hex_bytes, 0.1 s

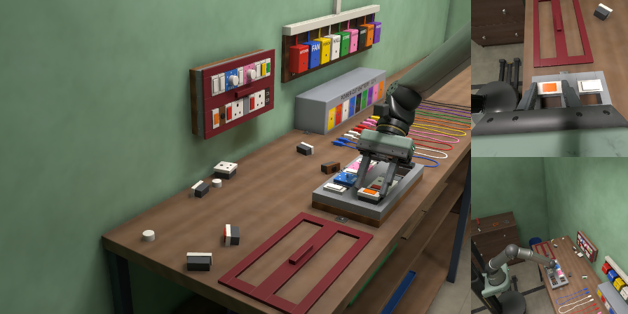R 284 477 954, -39 75 -53, -81 0 59, 44. Base. Camera 546, 0 39 92, 100 1 0

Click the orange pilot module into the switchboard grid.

7ED80281D800800800AF9800800800
